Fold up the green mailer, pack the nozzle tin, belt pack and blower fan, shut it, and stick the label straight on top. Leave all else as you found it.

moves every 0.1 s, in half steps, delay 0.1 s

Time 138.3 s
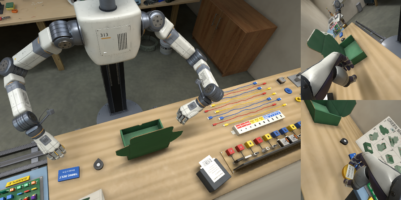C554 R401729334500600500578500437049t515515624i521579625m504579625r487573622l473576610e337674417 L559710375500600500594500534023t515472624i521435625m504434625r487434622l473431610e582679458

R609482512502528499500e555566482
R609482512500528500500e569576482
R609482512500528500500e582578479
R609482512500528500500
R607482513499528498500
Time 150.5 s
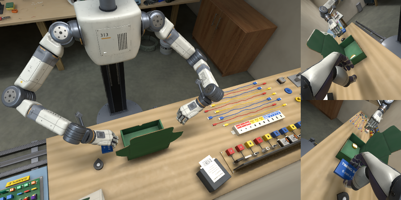C554 R459719340500600500595500531050t516513624i521578626m504577626r488577622l472574609e366670369 L559710375500600500594500534023t515472624i521435625m504434625r487434622l473431610e582679458

hold
hold
hold
R541500512
R580500522
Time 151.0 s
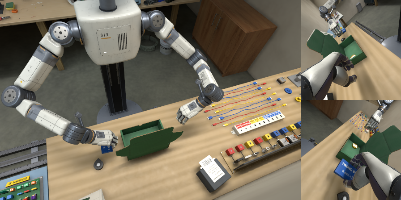C554 R459720340500600500595500531050t515513624i521578626m504577625r487577622l472574609e366670369 L559710375500600500594500534023t515472624i521435625m504434625r487434622l473431610e582679458

R607500531
R606500530
R605502531500502500500
R600512531
R580540522
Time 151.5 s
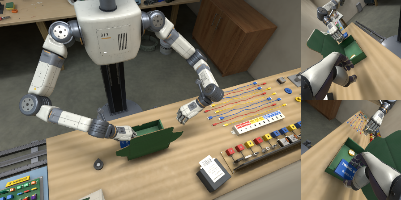C554 R484720347500600501595500530050t515513624i521578626m504577625r487577622l472574609e383675364 L560710375500600501594500534023t515472624i521435625m504434625r487434622l473431610e582679458

R558570513e552528507
R531592504e531530516
R512594500
R502580499
R499560498t500512499i500495499m500495499
